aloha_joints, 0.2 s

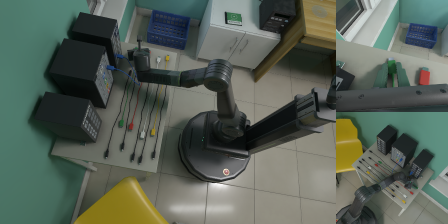R joints 8 38 74 -56 53 89, 675 -277 799, 28 -71 -64, -93 -37 0, 17. Torso joints 127. Base. Camera 486 435 1754, -4 -37 -93, -98 -17 11
[0.146, 0.669, 1.290, -0.975, 0.926, 1.560, 0.16, 0.127, 0.000, 0.000, 0.000]

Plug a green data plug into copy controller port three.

[0.146, 0.670, 1.290, -0.977, 0.928, 1.561, 0.00, 0.127, 0.000, 0.000, 0.000]
